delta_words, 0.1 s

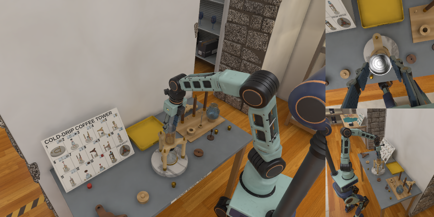R 35 799 866, -11 99 12, 72 0 69, 57. Base. Camera 1846, 0 62 78, 100 1 0

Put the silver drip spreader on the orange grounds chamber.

R right 1 near 2 close 10 B500500500
